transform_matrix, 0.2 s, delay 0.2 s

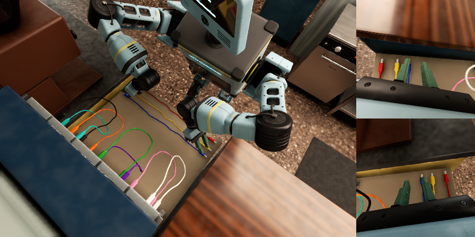R 420 -259 110, 11 -65 -75, -99 -12 -5, 28. L 423 202 93, 18 64 -75, 98 -18 9, 28. Base. Camera 734 234 899, -39 -23 -89, -61 79 7
right matrix: 0.056 -0.992 0.111 0.420 -0.750 -0.115 -0.651 -0.259 0.659 -0.047 -0.751 0.110; gripper: 0.028
left matrix: 0.075 0.980 0.183 0.423 0.748 -0.176 0.640 0.202 0.659 0.089 -0.747 0.093; gripper: 0.028
base: 0.000 0.000 0.000

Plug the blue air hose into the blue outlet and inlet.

right matrix: 0.000 -1.000 -0.011 0.414 -0.714 0.008 -0.700 -0.280 0.701 0.007 -0.714 0.047
left matrix: 0.011 1.000 0.013 0.419 0.701 -0.017 0.713 0.200 0.713 0.001 -0.701 0.044
